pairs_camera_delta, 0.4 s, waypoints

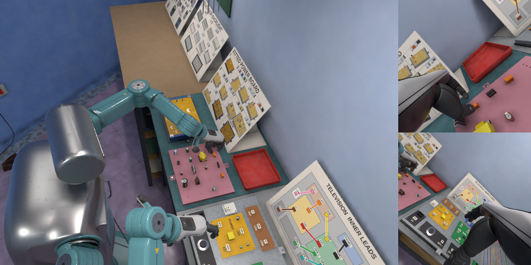R -22 287 799, -3 65 76, 96 -19 20, 96, tips 15 -12 123, 21 106 124, 4 106 125. L 69 77 1257, 3 63 78, -94 27 -18, 8, tips 15 -30 125, 15 -63 126, 6 -43 74. Base. Camera 1916, 3 -65 -76

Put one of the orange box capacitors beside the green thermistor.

R: position x=+0 y=+0 z=+0 | L: position x=-1 y=+17 z=+20 grip=+1 thumb thumb_x=+0 thumb_y=+0 thumb_z=+0 index index_x=+0 index_y=+0 index_z=+0 middle middle_x=+0 middle_y=+0 middle_z=+0 | base forward=+0 left=+0 turn_left=+0.0
